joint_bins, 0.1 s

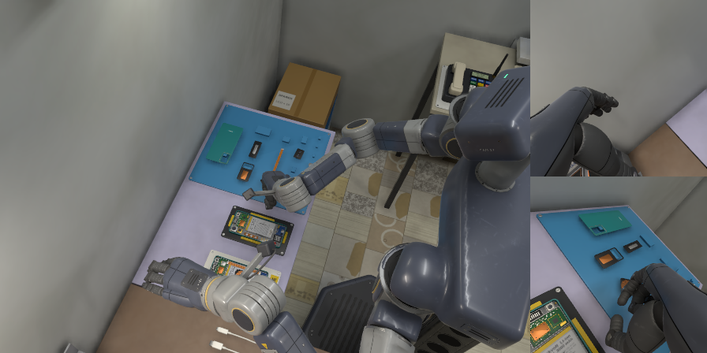R joints 2 50 -74 84 11 -113 119, 482 -13 863, 11 8 -99, 60 -80 1, 6, tips 17 31 106, 18 60 107, 6 43 73, -10 40 65, -22 39 59. L joints 92 85 -57 110 82 -73 17, 453 391 1157, 26 0 -97, -97 0 -26, 96, tips 15 12 123, 21 -106 124, 4 -106 125, -12 -107 122, -28 -104 102. Torso joints 584. Base. Camera 195 613 2029, 23 -50 -84, -88 -48 4

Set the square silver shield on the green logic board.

159 123 112 150 124 142 105 13 128 128 128 128 128 128 128 128 129 128 128 128 128 128 129 128 128 128 128 128 128 128 255 128 128 128 128 128 128 128 128 128 128 128 128 128 128 128 128 128 128 128
